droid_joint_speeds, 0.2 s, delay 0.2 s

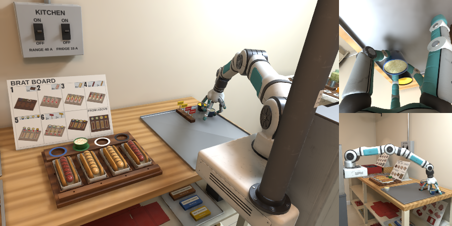R joints 31 74 46 9 49 -51, 738 -368 37, 22 0 -97, 94 26 22, 51, tips 0 -33 147, 104 -34 137, 20 27 147, -20 27 147, -104 -34 137. Torso joints 762. Base. Camera -286 631 688, 74 -51 -44, -53 -84 9

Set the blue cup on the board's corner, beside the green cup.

[0.00, -0.11, 0.06, -0.01, 0.05, 0.01, 0.77, 0.000, 0.000, 0.000, -0.020, 0.005, 0.009, 0.000, 0.000, 0.000, 0.000, 0.000, 0.000, 0.000, 0.000, 0.000, 0.000, 0.000, 0.000, 0.00]
